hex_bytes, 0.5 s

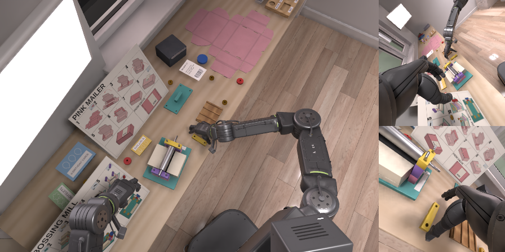R 72 1128 416, 1 100 0, -83 0 56, 81, tips 12 -11 103, 20 89 104, 5 89 105, -8 34 55, -18 33 50. L -164 854 118, 0 100 -1, -49 -1 -87, 40, tips 12 -13 104, 20 -66 105, 6 -66 105, -8 -34 55, -18 -33 50. Base. Camera 1178, 2 92 38, 100 -2 0

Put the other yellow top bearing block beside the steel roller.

7FB7F497180982182400080080080080080080080080080080080080080080080080080080080080080081E800800800800800800800800800800800800800800800800800800
